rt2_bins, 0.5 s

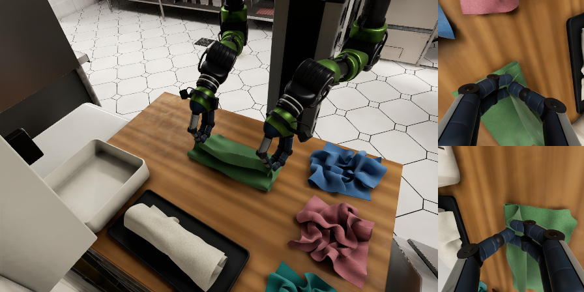R 533 -105 65, 39 0 -92, -92 4 -39, 0, tips 0 -3 141, 12 7 144, -12 2 143. L 534 118 65, 38 0 -92, 80 -50 33, 0, tips 0 5 141, 12 -6 144, -12 -7 144. Base. Camera 960 251 600, -57 -39 -72, -50 87 -7

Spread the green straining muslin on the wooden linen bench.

0 112 128 106 128 110 127 255 128 128 128 128 128 128 128 128 128 112 127 105 127 109 128 255 128 128 128 128 128 128 128 128 128 128 128 128
